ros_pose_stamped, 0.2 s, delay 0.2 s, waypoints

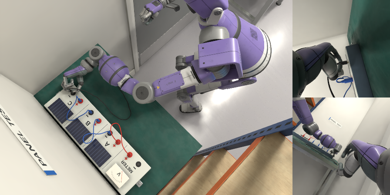R 381 -126 53, 55 61 -57, 38 42 82, 11, tips 18 29 106, 18 66 108, 6 44 74, -10 40 66. L 718 257 66, 14 92 -36, -99 9 -14, 0, tips 13 -36 106, 19 -55 108, 7 -45 62, -10 -43 56. Base. Camera 347 594 1123, 1 -29 -96, -100 -2 -1
right_pose: {position: {x: 0.3809, y: -0.1257, z: 0.0526}, orientation: {x: 0.319, y: 0.827, z: 0.432, w: 0.167}}
right_gripper: {position: 0.0110}
right_thumb: {thumb_x: 0.0178, thumb_y: 0.0287, thumb_z: 0.1064}
right_index: {index_x: 0.0176, index_y: 0.0658, index_z: 0.1080}
right_middle: {middle_x: 0.0063, middle_y: 0.0437, middle_z: 0.0740}
right_ring: {ring_x: -0.0101, ring_y: 0.0404, ring_z: 0.0661}
left_pose: {position: {x: 0.7176, y: 0.2569, z: 0.0656}, orientation: {x: -0.584, y: 0.580, z: 0.337, w: 0.456}}
left_gripper: {position: 0.0000}
left_thumb: {thumb_x: 0.0133, thumb_y: -0.0358, thumb_z: 0.1059}
left_index: {index_x: 0.0190, index_y: -0.0553, index_z: 0.1082}
left_middle: {middle_x: 0.0066, middle_y: -0.0450, middle_z: 0.0622}
left_ring: {ring_x: -0.0101, ring_y: -0.0430, ring_z: 0.0558}
base: {forward: 0.0000, left: 0.0000, turn_left: 0.000}

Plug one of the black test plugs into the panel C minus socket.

right_pose: {position: {x: 0.3814, y: -0.1255, z: 0.0524}, orientation: {x: 0.318, y: 0.827, z: 0.433, w: 0.167}}
right_gripper: {position: 0.0118}
right_thumb: {thumb_x: 0.0186, thumb_y: 0.0283, thumb_z: 0.1072}
right_index: {index_x: 0.0173, index_y: 0.0667, index_z: 0.1077}
right_middle: {middle_x: 0.0062, middle_y: 0.0439, middle_z: 0.0734}
right_ring: {ring_x: -0.0101, ring_y: 0.0404, ring_z: 0.0662}
left_pose: {position: {x: 0.7146, y: 0.2573, z: 0.0469}, orientation: {x: -0.583, y: 0.583, z: 0.340, w: 0.453}}
left_gripper: {position: 0.0009}
left_thumb: {thumb_x: 0.0193, thumb_y: -0.0599, thumb_z: 0.0902}
left_index: {index_x: 0.0239, index_y: -0.0310, index_z: 0.0881}
left_middle: {middle_x: 0.0066, middle_y: -0.0458, middle_z: 0.0619}
left_ring: {ring_x: -0.0101, ring_y: -0.0439, ring_z: 0.0557}
base: {forward: 0.0000, left: 0.0005, turn_left: 0.000}
